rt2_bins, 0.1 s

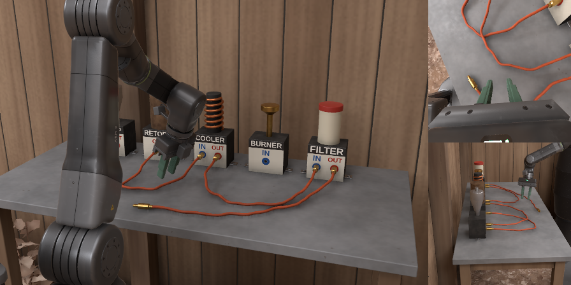R 453 239 81, -4 38 -92, 99 12 1, 30. Base. Camera -312 -729 589, 66 68 -33, 71 -70 -1

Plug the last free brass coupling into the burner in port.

0 117 126 128 129 128 142 185 128 128 128
